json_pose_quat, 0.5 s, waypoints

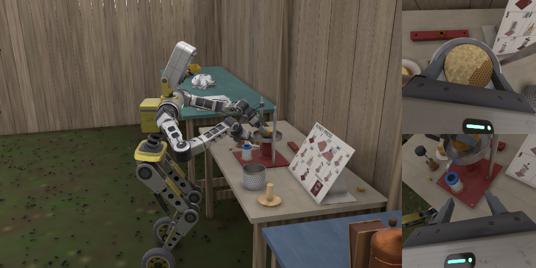R 476 -188 186, 37 65 -67, 87 -50 0, 72. L 609 3 176, 71 -11 -69, -15 -99 0, 98. Base. Camera 413 -2215 946, -8 94 -33, 100 8 -3
{"right": {"position": [0.476, -0.188, 0.186], "rotation": [0.204, -0.789, -0.458, -0.354], "gripper": 0.072}, "left": {"position": [0.609, 0.003, 0.176], "rotation": [0.029, 0.918, -0.068, 0.390], "gripper": 0.098}, "base": [0.000, 0.000, 0.000]}

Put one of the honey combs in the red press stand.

{"left": {"position": [0.608, 0.003, 0.164], "rotation": [0.027, 0.920, -0.068, 0.384], "gripper": 0.110}}
